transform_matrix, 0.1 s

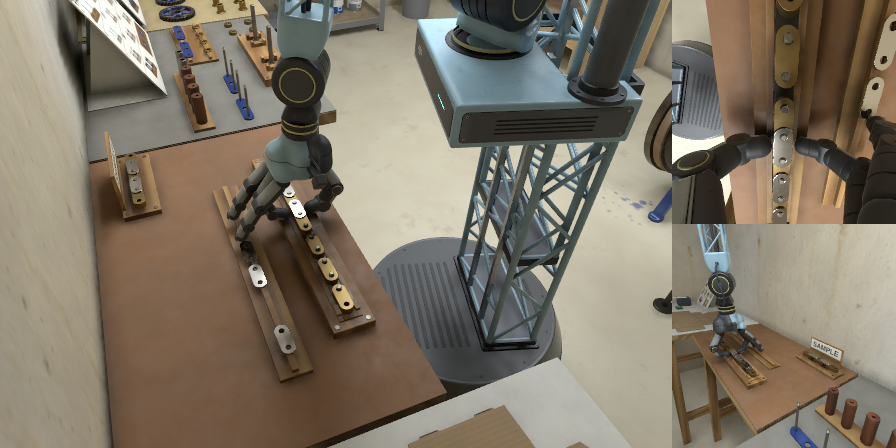R 436 209 23, 9 3 -100, 95 30 9, 27, tips 0 -27 157, 30 110 167, 0 23 161, -30 111 167. Camera 404 949 672, -4 -74 -67, -100 6 -1
matrix: -0.303 0.949 0.085 0.436 0.953 0.301 0.029 0.209 0.001 0.090 -0.996 0.023; gripper: 0.027; thumb: 0.000 -0.027 0.157; index: 0.030 0.110 0.167; middle: 0.000 0.023 0.161; ring: -0.030 0.111 0.167

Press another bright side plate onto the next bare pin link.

matrix: -0.303 0.949 0.086 0.436 0.953 0.301 0.028 0.209 0.001 0.091 -0.996 0.028; gripper: 0.028; thumb: 0.000 -0.029 0.157; ring: -0.030 0.111 0.168
